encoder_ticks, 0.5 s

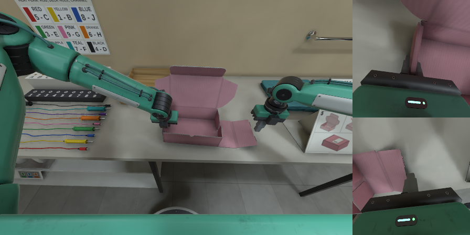R joints 114 68 -121 117 94 -78 51, 491 -367 51, 0 1 -100, -9 -100 -1, 0. L joints 112 19 -125 115 73 -56 96, 544 44 20, 37 -4 -93, -10 -99 0, 9. Torso joints 520. Base. Head 0 47. Camera 132 -2 510, 68 0 -73, 0 -100 0
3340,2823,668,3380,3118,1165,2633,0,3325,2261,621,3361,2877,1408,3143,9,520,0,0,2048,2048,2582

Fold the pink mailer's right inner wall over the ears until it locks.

3310,2830,678,3376,3128,1211,2621,0,3313,2258,614,3361,2846,1413,3163,5,519,0,0,2048,2048,2582
